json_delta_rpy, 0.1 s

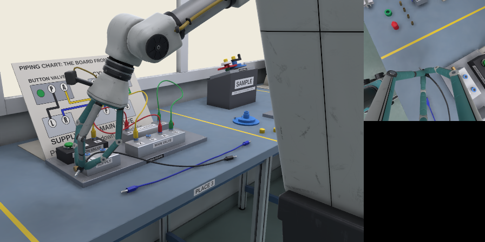R 564 -15 890, 19 34 -92, 60 -78 -17, 1, tips 0 -4 194, 9 1 197, -9 1 197. Base. Camera -70 268 1187, 71 -64 -29, -67 -75 1

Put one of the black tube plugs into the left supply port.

{"arm": {"position": {"x": 4.4, "y": -2.5, "z": 2.6}, "rotation": {"roll": -1.9, "pitch": -2.1, "yaw": 2.0}, "grip": 0.08}}
